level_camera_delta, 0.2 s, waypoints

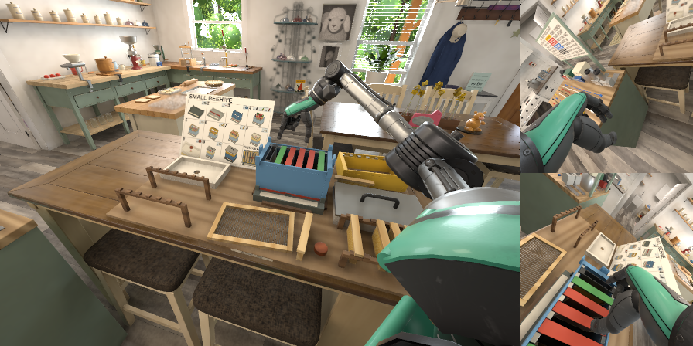R 117 282 640, 0 100 0, -95 0 30, 52, tips 15 2 124, 15 94 127, 6 44 75, -10 40 66, -21 39 59. L -523 147 -34, 0 100 0, 59 0 -81, 25, tips 15 -26 125, 24 -67 126, 7 -67 126, -10 -40 66, -21 -39 59. Base. Head -36 32. Camera 1419, 1 56 83, 100 -2 0

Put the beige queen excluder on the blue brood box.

R500487500500500500479t501517483i500488485m500500500r500500500l500500500 L500500500500501500501t500500500i500500500r500500499l501500500 B500500500 E504500
